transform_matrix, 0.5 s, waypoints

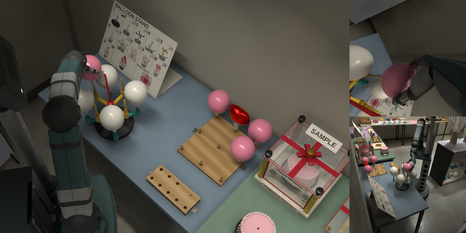R 117 647 348, 48 32 -82, -56 83 -1, 88, tips 15 -5 124, 21 99 125, 4 97 125. Base. Camera 243 -533 1597, 11 57 -82, 98 -18 1
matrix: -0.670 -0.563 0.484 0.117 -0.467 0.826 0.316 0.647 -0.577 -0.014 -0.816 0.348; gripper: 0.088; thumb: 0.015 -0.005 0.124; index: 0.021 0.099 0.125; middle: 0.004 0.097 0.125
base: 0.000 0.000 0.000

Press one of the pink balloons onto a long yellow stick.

matrix: -0.670 -0.563 0.484 0.117 -0.466 0.827 0.315 0.647 -0.577 -0.014 -0.816 0.331; gripper: 0.073; thumb: 0.017 0.035 0.123; index: 0.020 0.073 0.127; middle: 0.005 0.083 0.125
